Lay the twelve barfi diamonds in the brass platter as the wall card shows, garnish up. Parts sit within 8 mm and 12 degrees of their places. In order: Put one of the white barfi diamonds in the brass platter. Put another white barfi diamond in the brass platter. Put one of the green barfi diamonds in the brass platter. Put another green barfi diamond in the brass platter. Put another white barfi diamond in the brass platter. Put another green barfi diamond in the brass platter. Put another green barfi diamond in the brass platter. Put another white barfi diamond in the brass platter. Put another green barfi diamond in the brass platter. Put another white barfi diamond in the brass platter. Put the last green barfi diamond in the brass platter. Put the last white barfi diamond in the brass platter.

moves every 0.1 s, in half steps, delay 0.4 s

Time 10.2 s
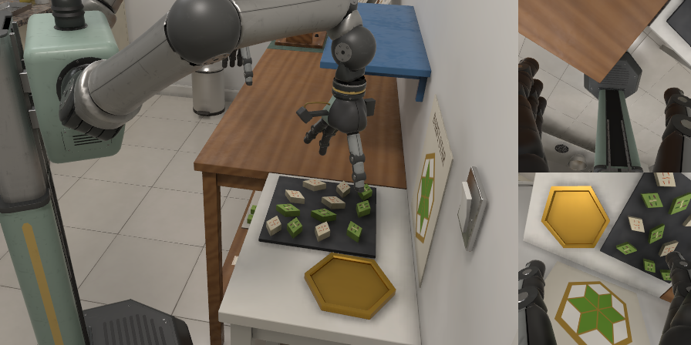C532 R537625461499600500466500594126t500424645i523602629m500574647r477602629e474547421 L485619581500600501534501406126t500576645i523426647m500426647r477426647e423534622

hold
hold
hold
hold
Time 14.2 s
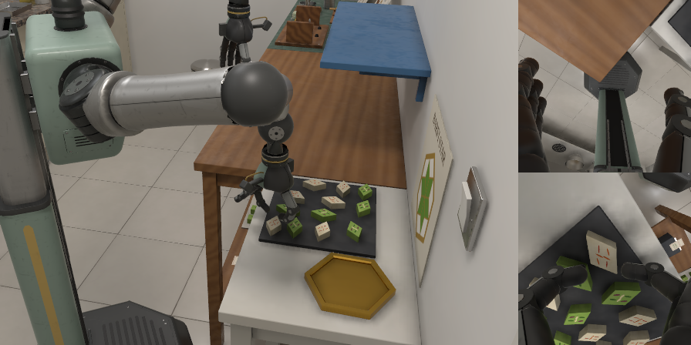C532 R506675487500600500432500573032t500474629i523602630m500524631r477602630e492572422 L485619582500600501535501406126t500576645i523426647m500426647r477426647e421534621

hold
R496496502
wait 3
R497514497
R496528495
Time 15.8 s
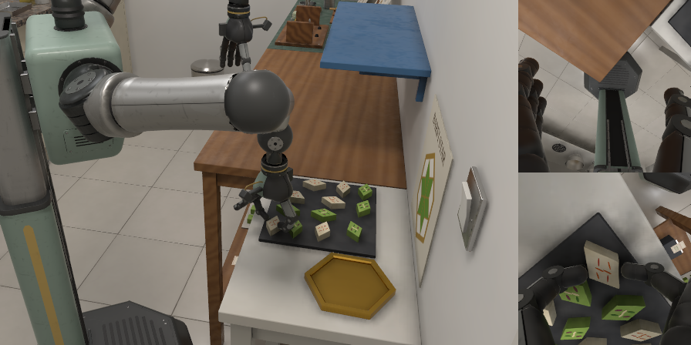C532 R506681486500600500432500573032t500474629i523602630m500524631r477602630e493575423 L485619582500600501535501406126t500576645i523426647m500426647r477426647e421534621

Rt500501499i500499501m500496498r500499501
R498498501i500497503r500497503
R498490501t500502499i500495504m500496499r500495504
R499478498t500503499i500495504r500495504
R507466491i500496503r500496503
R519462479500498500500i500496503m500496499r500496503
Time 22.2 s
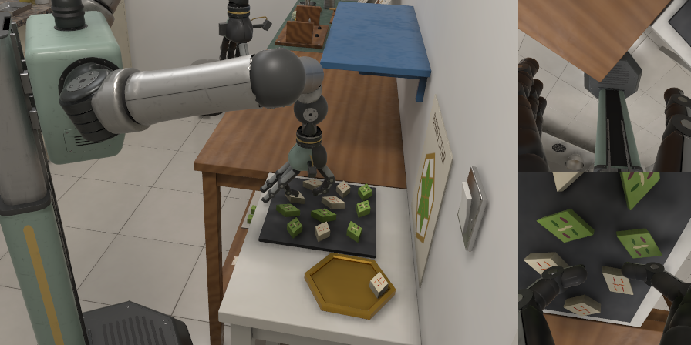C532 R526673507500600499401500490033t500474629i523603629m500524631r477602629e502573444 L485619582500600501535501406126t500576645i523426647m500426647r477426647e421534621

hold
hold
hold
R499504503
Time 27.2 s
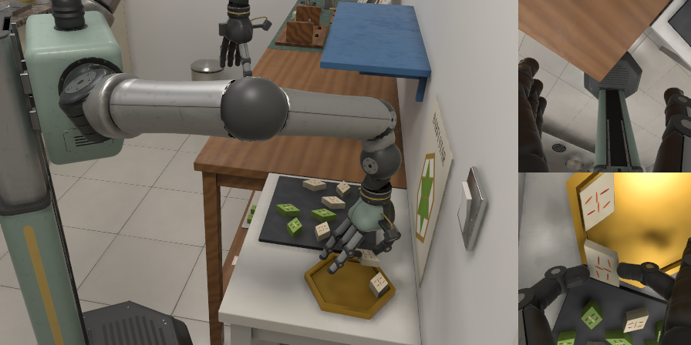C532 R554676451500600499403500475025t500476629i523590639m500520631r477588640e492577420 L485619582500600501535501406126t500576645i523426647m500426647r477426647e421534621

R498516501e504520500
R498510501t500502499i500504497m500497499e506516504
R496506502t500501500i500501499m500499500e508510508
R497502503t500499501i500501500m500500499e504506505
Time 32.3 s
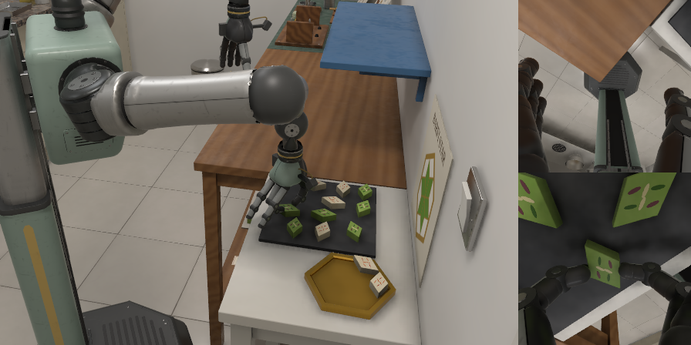C532 R516681502500600500420500440026t500477629i523602629m500521631r477602629e501578437 L485619582500600501535501406126t500576645i523426647m500426647r477426647e421534621

R502468490500506500500t500503499i500494505r500494504
R510462476500510500500i500494504r500493505
R522468450500512500500i500498501
R537478426500512500500t500503499r500496503e475496445
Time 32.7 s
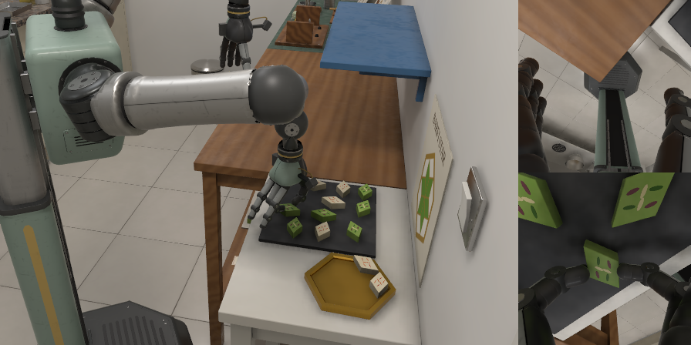C532 R516680502500600500420500440026t500476629i523597634m500519630r477597634e501578437 L485619582500600501535501406126t500576645i523426647m500426647r477426647e421534621

R541488411500512500500i500498501e472500442
R542492413500512500500e471502447
R543494411500512500500
R544492412500512500500
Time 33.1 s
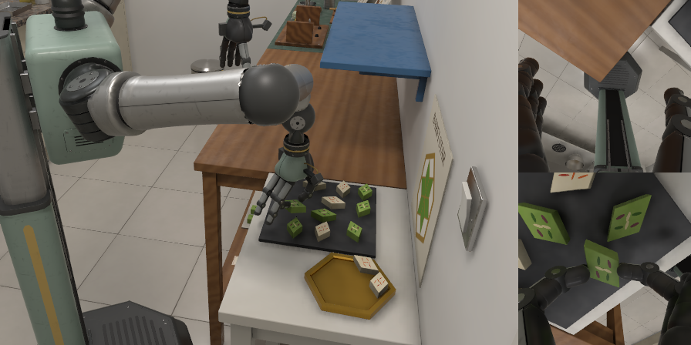C532 R520673494500600500416500446025t500476629i523591638m500520631r477590639e498576431 L484619582500600501535501406126t500576645i523426647m500426647r477426647e421534621

R542494413497512499500
R541496411497512499500
R542498413499512498500
R542500413500512500500
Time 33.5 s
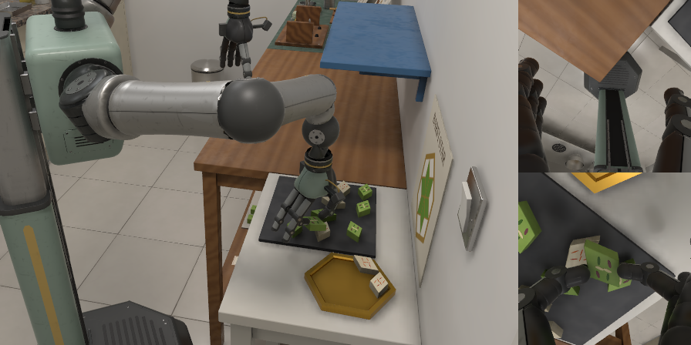C532 R530672474500600501411500454025t500477629i523589639m500520631r477588640e491576418 L485619582500600501535501406126t500576645i523426647m500426647r477426647e421534621

R540502414500512500500e491502489
R539502417497512499500
R535502427497512499500
R526506444499512498500
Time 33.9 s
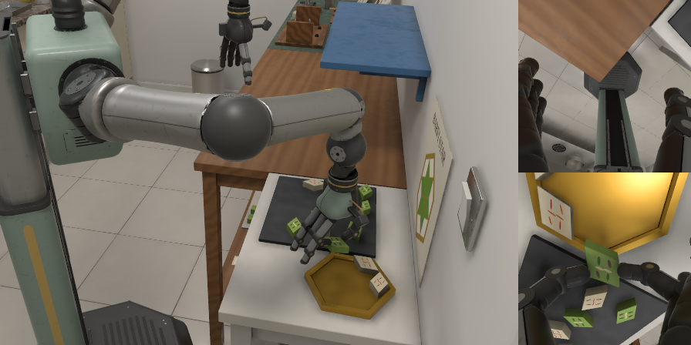C532 R539672455500600500407500462025t500477629i523589639m500520631r477588640e486579410 L485619582500600501535501406126t500576645i523426647m500426647r477426647e421534621

R516508465499510498500
R506510482499506498500
R500506496
R498500501499502498500
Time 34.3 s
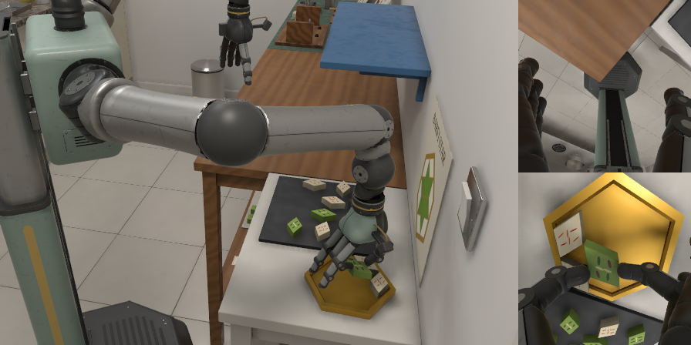C532 R548673438499600500404500470025t500477629i523589639m500520631r477588640e484580408 L485619582500600501535501406126t500576645i523426647m500426647r477426647e421534621

hold
hold
hold
hold
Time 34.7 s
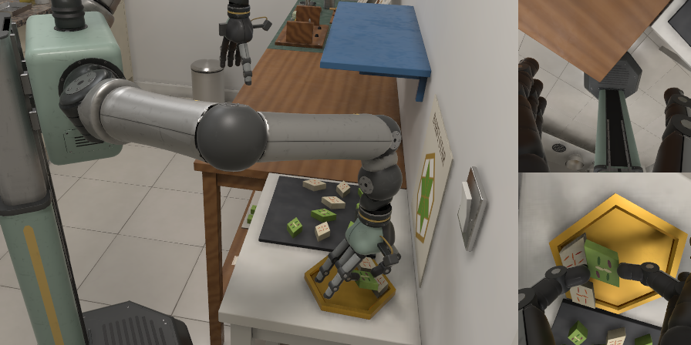C532 R550676434500600500403500474025t500477629i523589639m500520631r477588640e484582408 L485619582500600501535501406126t500576645i523426647m500426647r477426647e421534621

R500498500
R499498498
R499504498
R497510499
R496514502
R496516502
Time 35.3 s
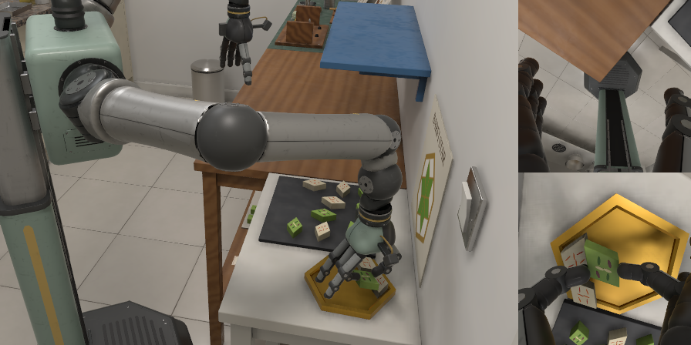C532 R550676434501600500403501475025t500477629i523589639m500520631r477588640e484582408 L485619582500600501535501406126t500576645i523426647m500426647r477426647e421534621

R498516501
R498512501500500500500t500502499
Rt500501500m500499500
Rt500499500m500501500
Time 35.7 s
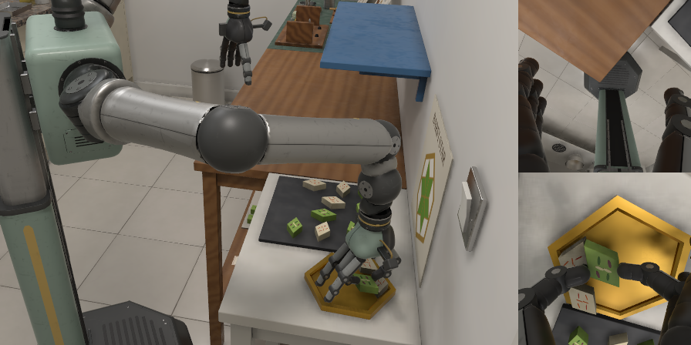C532 R550678434501600500403500475025t500477629i523589639m500520631r477588640e484583408 L485619582500600501535501406126t500576645i523426647m500426647r477426647e421534621

hold
Rt500498500m500502500
Rt500497500i500506496m500504500r500506496
Rt500498500i500510493r500510493
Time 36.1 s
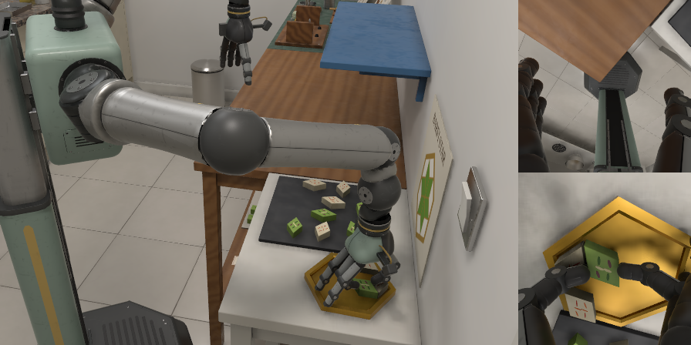C532 R550681434500600500403500475026t500477629i523589639m500520631r477588640e485584408 L485619582500600501535501406126t500576645i523426647m500426647r477426647e421534621

Ri500511492r500511492
Ri500508494r500508493
Rr500505496
Ri500502498r500503497
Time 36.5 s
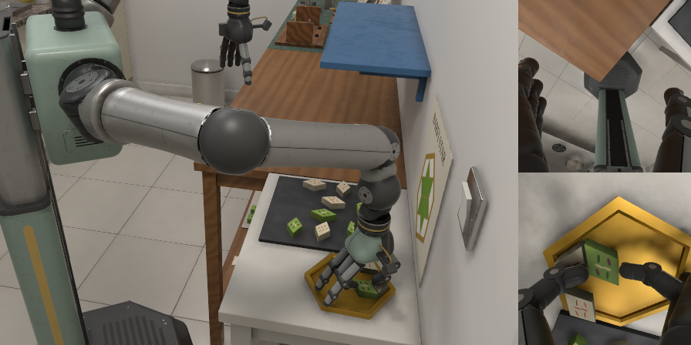C532 R550681434500600500403500475030t500475629i523592638m500523631r477591638e485584408 L485619582500600501535501406126t500576645i523426647m500426647r477426647e421534621

Ri500501499
Ri500501499
Ri500503497r500504496
Rr500504496
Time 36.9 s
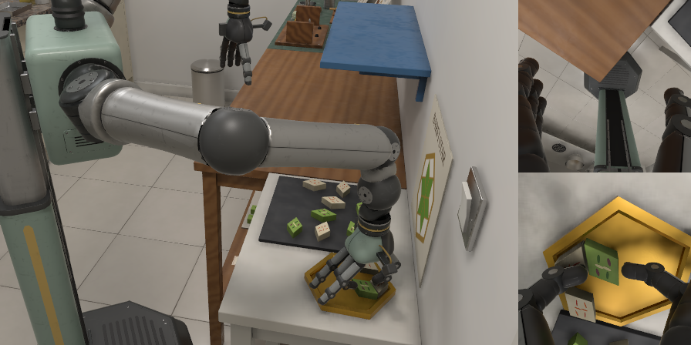C532 R550681434500600500403500475033t500474629i523602630m500524631r477602630e485584408 L485619582500600501535501406126t500576645i523426647m500426647r477426647e421534621

R496496502
R497486503
R493474509
R481470527500498500500
R468470548r500504496
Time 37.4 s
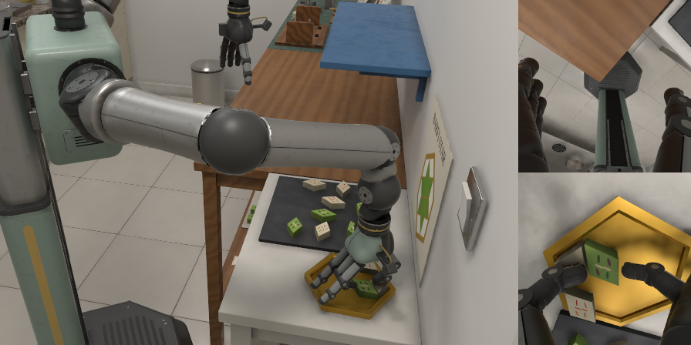C532 R550681434500600500403500475033t500474629i523601631m500524631r477599632e485584408 L485619582500600501535501406126t500576645i523426647m500426647r477426647e421534621

R456474566500498500500e499484503
R448480578500498500500
R444486588500496500500
R442492589r500504496
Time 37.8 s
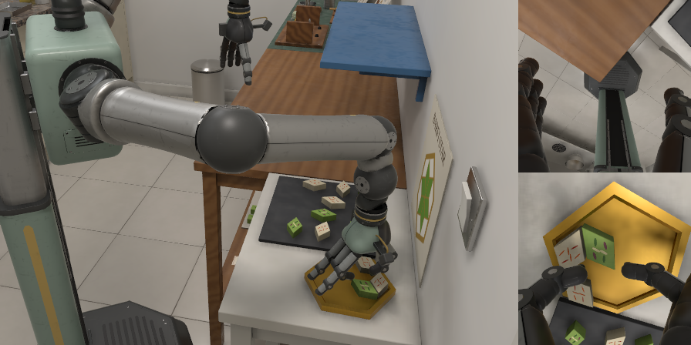C532 R547676438500600500403500474033t500474629i523601631m500524631r477598633e484583408 L485619582500600501535501406126t500576645i523426647m500426647r477426647e421534621

R444496588501498502500
R442500589501498502500
R442506589500496500500r500506494e527488539
R443510587e529488544
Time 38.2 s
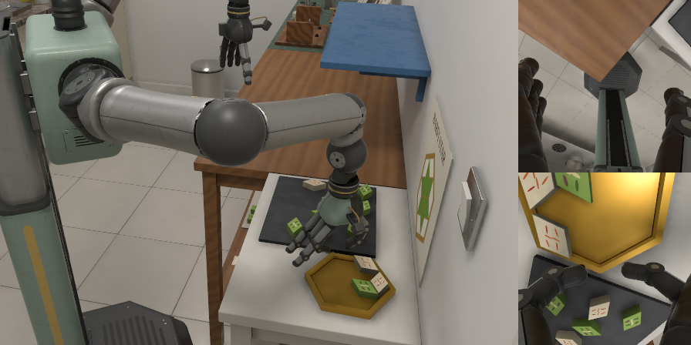C532 R537673455501600500404501472033t500474629i523601631m500524631r477598633e484580408 L485619582500600501535501406126t500576645i523426647m500426647r477426647e421534621

R451514575503498501500e528496540
R465518556503498501500r500504496e523502534
R480520530
R489520511500498500500
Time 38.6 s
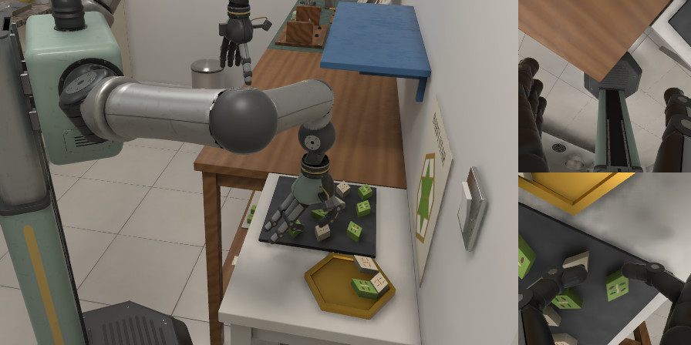C532 R525673474501600499405500470033t500474629i523601631m500524631r477598633e488578414 L485619582500600501535501406126t500576645i523426647m500426647r477426647e421534621

R494512502
hold
R498498501r500504496
hold
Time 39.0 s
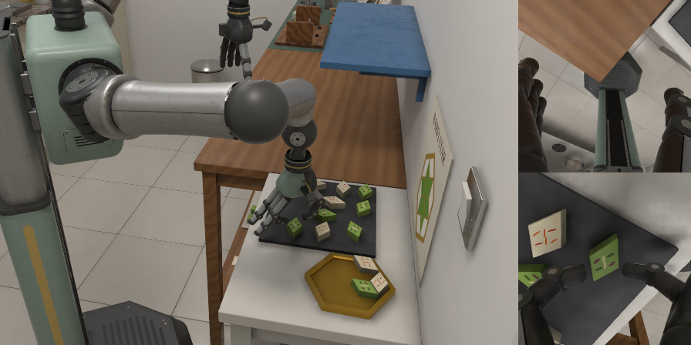C532 R519678484500600500405500469033t500474629i523601631m500524631r477599633e493578421 L485619582500600501535501406126t500576645i523426647m500426647r477426647e421534621

hold
R500506500500498500500
R500512500t500502500i500502498m500498500
R498510501t500505500m500495500
Rm500495500
Rt500504500m500495500
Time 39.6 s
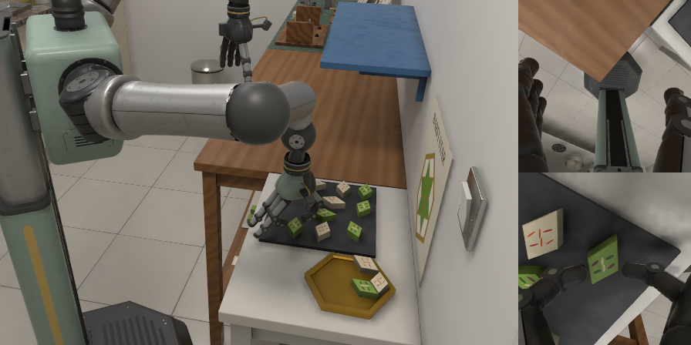C532 R518679484500600500405500469033t500474629i523601631m500524631r477598633e494579422 L485619582500600501535501406126t500576645i523426647m500426647r477426647e421534621

Rt500499499m500498499r500504496
Rt500501498i500500499m500496497r500502499
R497498499i500498502r500499500
R498490501t500503499i500497502m500496499r500498501
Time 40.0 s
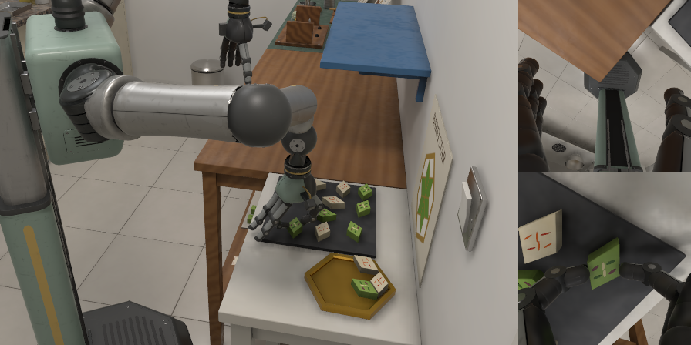C532 R519681484500600500405500468027t500477629i523600632m500521631r477598633e494580422 L485619582500600501535501406126t500576645i523426647m500426647r477426647e421534621

R499480498i500498501r500496503
R502466490i500499501r500494504
R509460475500502500500i500495503r500494504
R523466445500504500500r500494504
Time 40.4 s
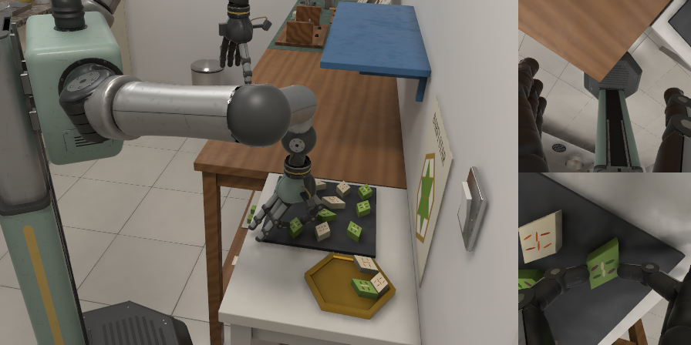C532 R519681484500600500405500468026t500476629i523597634m500520630r477597633e494580422 L485619582500600501535501406126t500576645i523426647m500426647r477426647e421534621

R533476419i500497502
R538486404500502500500i500497502e465506452
R539492401500504500500e468508459
R539494406e470510465
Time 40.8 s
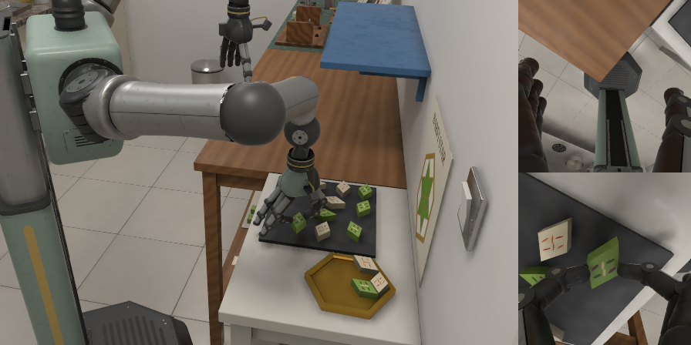C532 R521674480500600500405500469025t500477629i523593637m500520631r477591638e492578419 L485619582500600501535501406126t500576645i523426647m500426647r477426647e421534621

R541496405497504499500
R540498403497504499500
R539502406
R532504422500502500500
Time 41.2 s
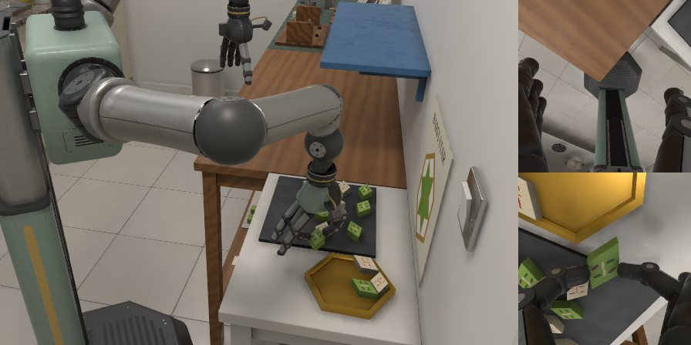C532 R529672459500600501404500471025t500477629i523589639m500520631r477589639e484580408 L485619582500600501535501406126t500576645i523426647m500426647r477426647e421534621

R524506438497504499500
R515510463497504499500
R508512482
hold
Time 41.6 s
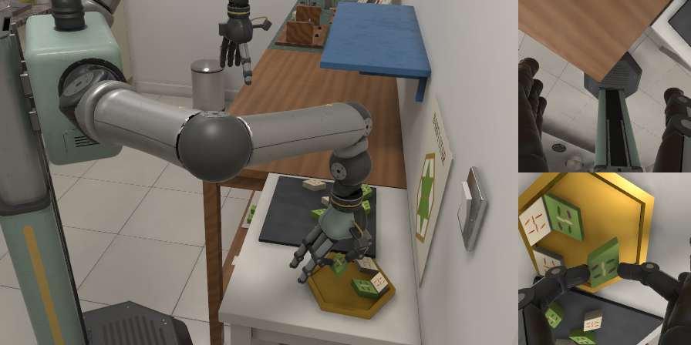C532 R538672439500600501404500473025t500477629i523589639m500520631r477589640e478583402 L485619582500600501535501406126t500576645i523426647m500426647r477426647e421535621

R497500499
hold
hold
hold
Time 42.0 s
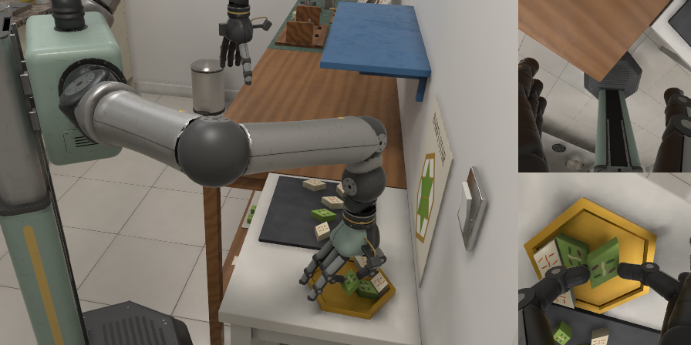C532 R541675431500600500403500475025t500477629i523589639m500520631r477589640e478584401 L485619582500600501535501406126t500576645i523426647m500426647r477426647e421535621

hold
R497496503
hold
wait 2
R497504503
